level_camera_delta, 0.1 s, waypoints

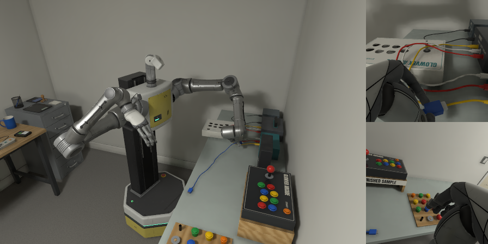R -175 571 933, 25 97 3, 55 -12 -83, 104, tips 9 -10 133, 25 112 135, 7 113 135, -11 113 131. L 368 855 1308, 54 84 8, 15 0 -99, 6, tips 17 -35 122, 19 -65 123, 7 -49 67, -11 -47 60. Base. Camera 904, -1 47 88, 100 1 0

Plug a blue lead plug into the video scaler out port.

R500500500501499499500t500500500 L521501487500517500494t505473488i506525485m500500500r500500499 B500500500
